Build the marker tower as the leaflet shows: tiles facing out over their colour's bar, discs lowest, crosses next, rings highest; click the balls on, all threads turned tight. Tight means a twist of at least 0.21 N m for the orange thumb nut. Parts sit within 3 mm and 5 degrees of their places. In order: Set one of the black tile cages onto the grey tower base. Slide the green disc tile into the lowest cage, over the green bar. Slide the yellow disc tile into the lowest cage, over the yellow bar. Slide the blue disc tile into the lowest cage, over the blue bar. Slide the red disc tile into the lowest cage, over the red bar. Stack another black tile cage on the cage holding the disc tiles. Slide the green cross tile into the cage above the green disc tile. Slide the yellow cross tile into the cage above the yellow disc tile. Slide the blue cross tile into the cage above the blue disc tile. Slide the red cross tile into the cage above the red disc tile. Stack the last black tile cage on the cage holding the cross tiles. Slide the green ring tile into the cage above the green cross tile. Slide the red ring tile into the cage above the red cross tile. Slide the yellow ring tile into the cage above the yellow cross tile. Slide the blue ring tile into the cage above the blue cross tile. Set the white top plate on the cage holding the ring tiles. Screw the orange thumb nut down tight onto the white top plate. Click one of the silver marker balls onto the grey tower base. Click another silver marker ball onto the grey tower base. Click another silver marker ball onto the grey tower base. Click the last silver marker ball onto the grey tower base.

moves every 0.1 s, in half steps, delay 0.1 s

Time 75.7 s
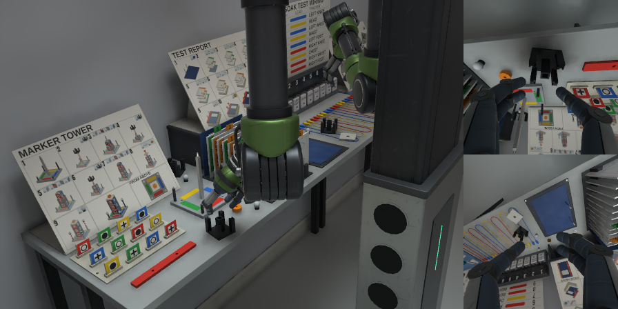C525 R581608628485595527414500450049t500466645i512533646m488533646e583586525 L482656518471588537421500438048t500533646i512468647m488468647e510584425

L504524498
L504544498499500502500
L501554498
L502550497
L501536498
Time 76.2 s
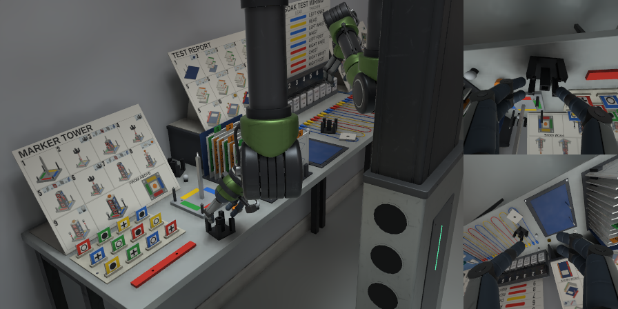C525 R581608628485595527414500450049t500466645i512533646m488533646e583587525 L482665517471588537421499438048t500533646i512468647m488468647e510585427

L501520498
Lt500495500i500504500m500504500
Lt500488500i500512500m500512500
Lt500488500i500512500m500512500
Lt500498500i500501500m500501500
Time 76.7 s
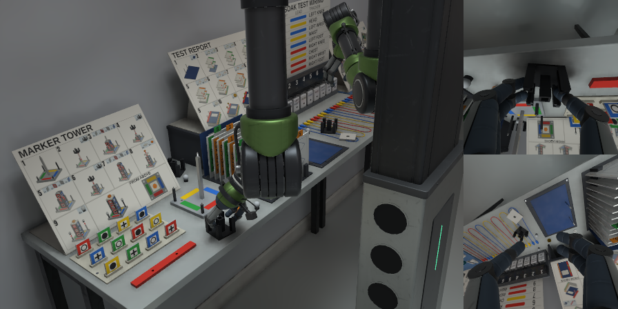C525 R581608628485595527414500450049t500466645i512533646m488533646e583586525 L482668517471588537421500438031t500524646i512476647m488476647e510585428

Lt500496498i500503499m500503499
Lt500493497i500505498m500505498
L501496498t500491497i500508498m500507498
L501486498
L501470498i500505499
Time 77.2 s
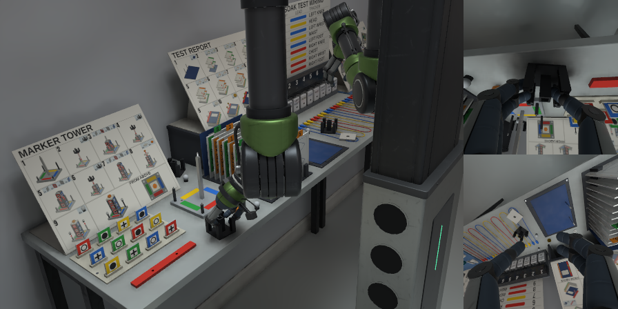C525 R581608629485595527414500450049t500466645i512533646m488533646e583587525 L482667517471588537421500438027t500522644i512478646m488477646e510585428

L500446500500498500500m500506499
L499424506
L494402527500494500500
L487390548500492500500
L478384570502490501500
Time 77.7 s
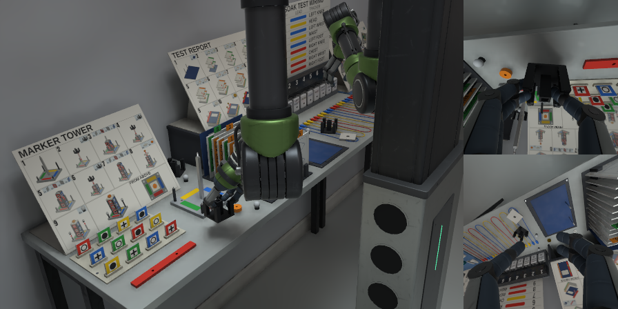C525 R581608628485595527414500450049t500466645i512533646m488533646e583586525 L481650521470588536423500436027t500522644i512478646m488478647e511585428

L474386582502490501500
L471392592502490501500
L469398598500488500500
L466408603500488500500
L464420606500488500500
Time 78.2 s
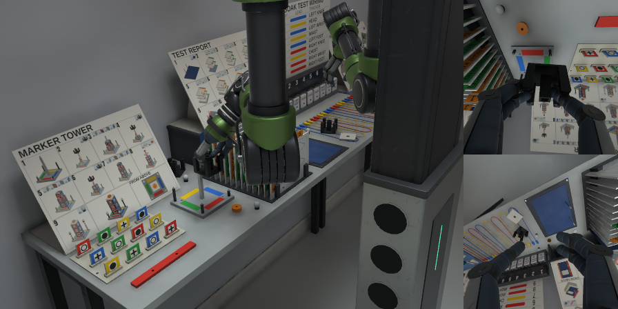C525 R581608629485595527414500450049t500466645i512533646m488533646e583586525 L475627542467588534429500430027t500522644i512478646m488478647e511587449

L464452599500488500500
L466482584500488500500
L475508555500490500500
L485520530
L494518510
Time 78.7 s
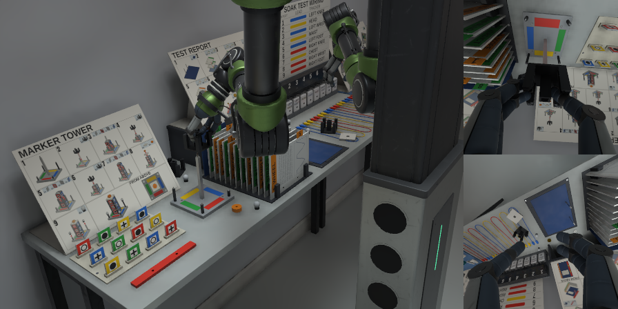C525 R581609629485595526414500450049t500466645i512533646m488533646e583586525 L468623559465588531434500425027t500522644i512478646m488478647e508584470

hold
hold
hold
hold
hold
hold
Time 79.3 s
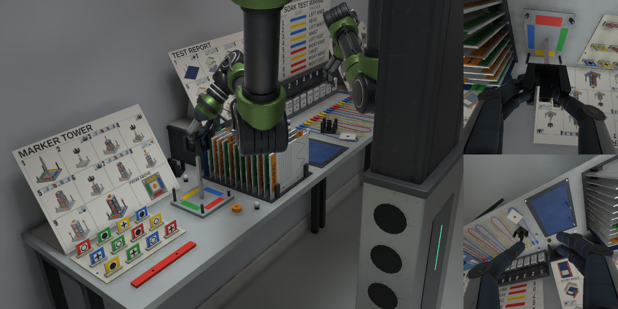C525 R581608629485595527414500450049t500466645i512533646m488533646e583586525 L468624559465588531434500425027t500522644i512478646m488478647e508584470

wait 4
L500498496
L501498494
hold
L500498496
hold
hold
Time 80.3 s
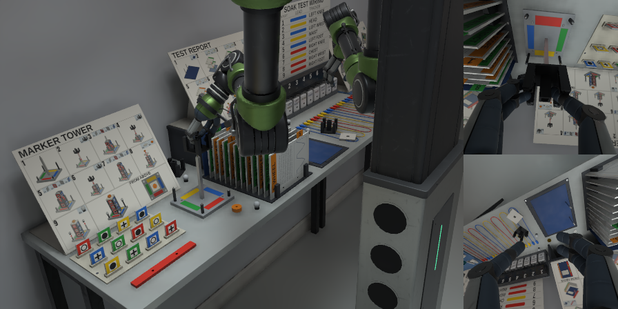C525 R581608629485595527414500450049t500466645i512533646m488533646e583586525 L468624559465588531434500425027t500522644i512478646m488478647e508584469

L498504496503502502500
L499512495505504503500
L497518494505506503500
L499520495503504502500
L499522497
L499522497
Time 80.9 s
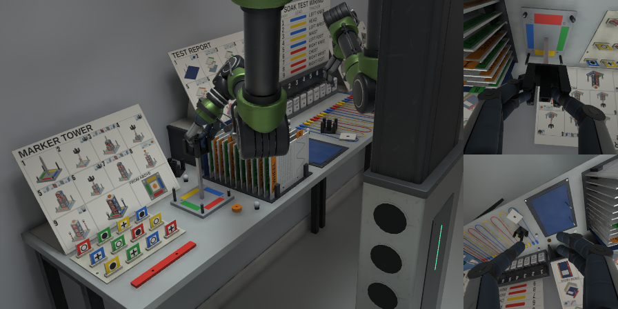C525 R581608629485595527414500450049t500466645i512533646m488533646e583586525 L467627559464587534432501426027t500522644i512478646m488478647e509585467

L499524497t500494499m500507498
L500526496
L502526497
L502522497
L502514497
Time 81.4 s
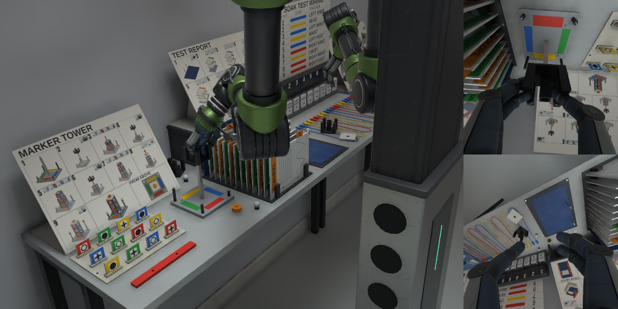C525 R581608629485595526414500450049t500466645i512533646m488533646e583586525 L467633559464587534432501426027t500522645i512478646m488478647e509585466

hold
hold
L499500497
hold
L499500497
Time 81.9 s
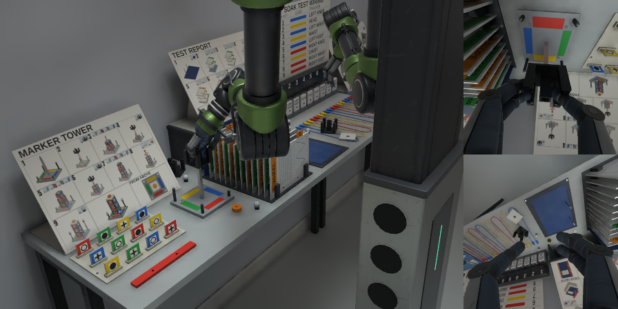C525 R581608629485595527414500450049t500466645i512533646m488533646e583586525 L467635559464587534432501427027t500522645i512478646m488478647e509585466

L502508497
L501520498
L501532498498498499500
L499538497
L499546497
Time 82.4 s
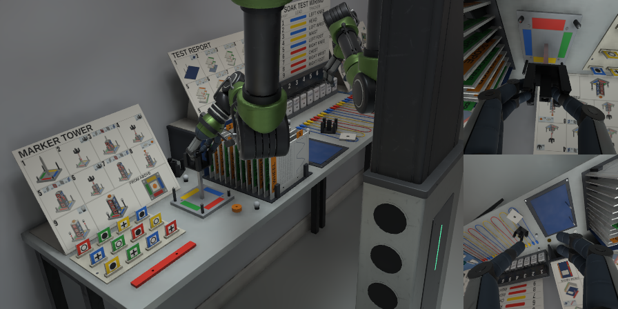C525 R581608629485595527414500450049t500466645i512533646m488533646e583586525 L467639559464587534433501426027t500522645i512478646m488478647e509585467

L500552496
L500556496
L500558496
L500560496
L500560496
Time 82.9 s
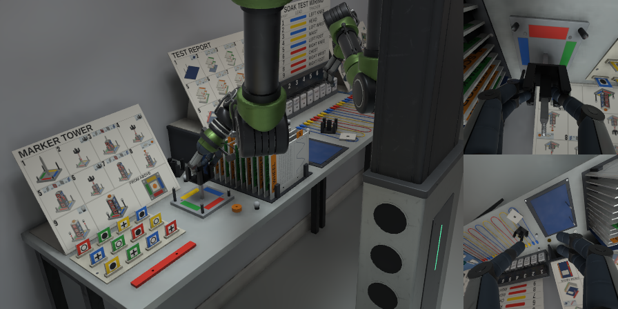C525 R581608629485595527414500450049t500466645i512533646m488533646e583586525 L467651559464587533433501426027t500522645i512478646m488477647e508584469

L501556498
L501552498
L499544497
L500534496
L500520496
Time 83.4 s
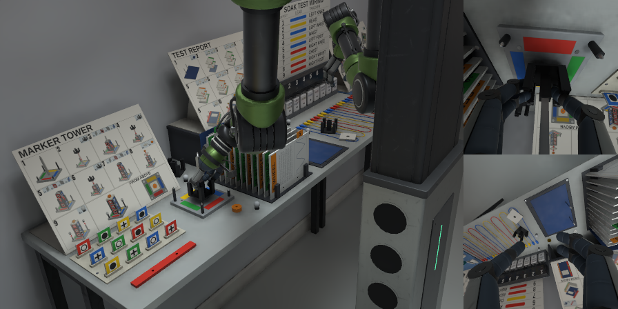C525 R581608629485595527414500450049t500466645i512533646m488533646e583586525 L467663559464587533433501426027t500522645i512478646m488477647e508583473

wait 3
Lt500495498i500503499m500506498
Lt500498500i500501500m500502500
Lt500501500i500499500m500499500
Lt500502500i500498500m500498500
Lt500504500i500497500m500496500
Lt500505500i500496500m500495500
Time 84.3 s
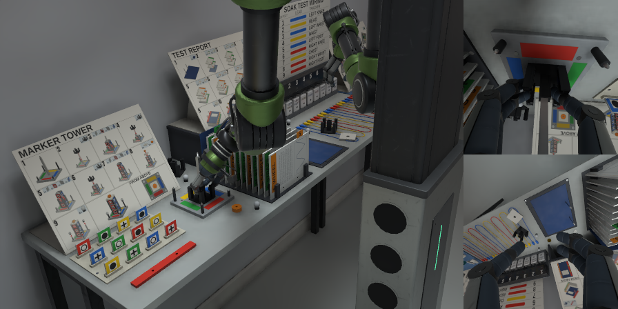C525 R581608629485595526414500450049t500466645i512533646m488533646e583586525 L467665558464587533433501426030t500523645i512476647m488476647e508583473

Lt500510500i500492500m500491500
Li500491500
Lt500505500i500495500m500496500
hold
L501498498
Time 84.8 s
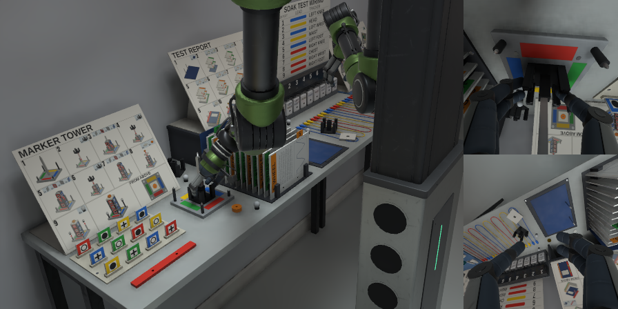C525 R581608629485595527414500450049t500466645i512533646m488533646e583586525 L467665558464587533433501426048t500533645i512467647m488468647e508583473

L501490498
L501480498
L501466498
L503460495t500497500i500504500m500503500
L511462481498502499500i500503500
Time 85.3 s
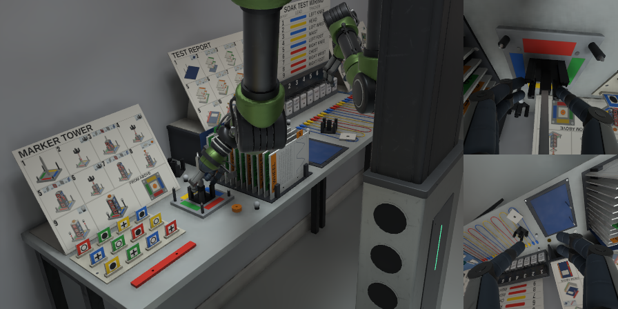C525 R581608629485595526414500450049t500466645i512533646m488533646e583586525 L467660559464587533433501426048t500533645i512468647m488468647e508584472

L520470465i500503500m500503500
L518474444499502497500t500497500i500503500m500503500
L510474425499502495500t500499500i500501500m500501500
L487474414497500494500
L459476414497496494500t500501500
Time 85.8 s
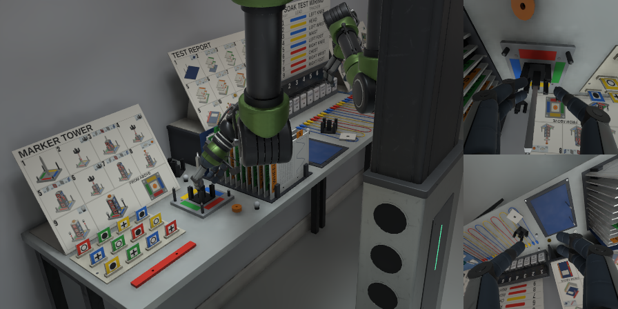C525 R581608629485595526414500450049t500466645i512533646m488533646e583586525 L470654547467589532432502427041t500529645i512471647m488471647e510586457

L427480419497494494500
L400484424496490491500
L381488430496490491500
L373490432494488490500
L370494433495488493500
